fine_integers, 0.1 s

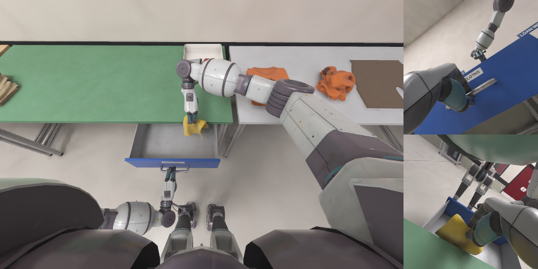R 541 47 866, -11 0 -99, -99 1 11, 0, tips 25 51 152, 28 73 155, 6 68 154. L 300 171 676, 93 -1 -37, -37 0 -93, 0, tips 21 -50 152, 26 -63 154, 7 -56 151. Base. Head 0 63. Camera 111 0 1514, 45 0 -89, 0 -100 0
54058,4720,86647,21605,-21762,-1181,0,2495,5084,15177,2798,7295,15498,636,6754,15353,29977,17083,67566,-14850,14919,-10119,0,2069,-5035,15199,2632,-6327,15383,712,-5644,15104,0,0,0,8,10986

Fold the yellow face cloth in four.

55827,4723,86650,21496,-21646,-1395,0,2569,7886,13873,2878,4871,14472,662,6002,14913,29872,17068,67739,-14865,14939,-10102,0,2505,-7977,13792,2895,-4402,14507,661,-5287,14904,9,-1,0,5,10986
